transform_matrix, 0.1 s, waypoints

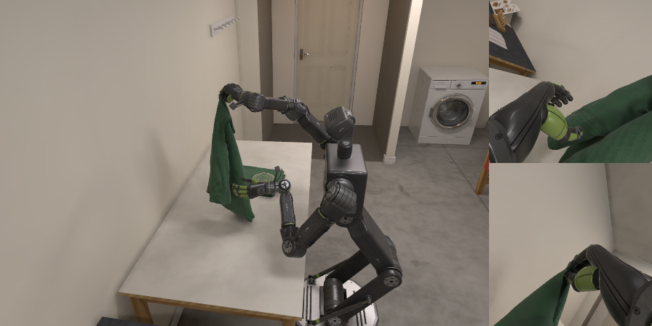R 585 -73 707, 63 -49 -61, 47 -39 80, 0, tips 18 49 121, 20 60 127, 4 49 123, -13 49 122, -27 51 109. L 512 32 317, 91 -42 -1, -42 -91 -6, 59, tips 14 -10 124, 21 -84 125, 4 -85 125, -13 -85 121, -28 -87 109. Base. Camera 175 1375 1201, 19 -85 -49, -98 -19 -6
right matrix: 0.622 0.467 0.629 0.585 0.783 -0.385 -0.489 -0.073 0.014 0.796 -0.605 0.707; gripper: 0.000; thumb: 0.018 0.049 0.121; index: 0.020 0.060 0.127; middle: 0.004 0.049 0.123; ring: -0.013 0.049 0.122; little: -0.027 0.051 0.109
left matrix: -0.016 -0.417 0.909 0.512 -0.053 -0.907 -0.417 0.032 0.998 -0.055 -0.007 0.317; gripper: 0.059; thumb: 0.014 -0.010 0.124; index: 0.021 -0.084 0.125; middle: 0.004 -0.085 0.125; ring: -0.013 -0.085 0.121; little: -0.028 -0.087 0.109
base: 0.000 0.000 0.000

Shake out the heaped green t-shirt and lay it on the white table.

right matrix: 0.613 0.456 0.645 0.585 0.790 -0.369 -0.490 -0.079 0.014 0.810 -0.587 0.721; thumb: 0.019 0.073 0.106; index: 0.020 0.035 0.116; middle: 0.004 0.046 0.120; ring: -0.013 0.051 0.122; little: -0.028 0.052 0.109
left matrix: -0.009 -0.378 0.926 0.507 -0.041 -0.925 -0.378 0.030 0.999 -0.042 -0.008 0.331; gripper: 0.060; thumb: 0.015 -0.011 0.124; index: 0.021 -0.083 0.125; middle: 0.004 -0.084 0.126; ring: -0.013 -0.084 0.122
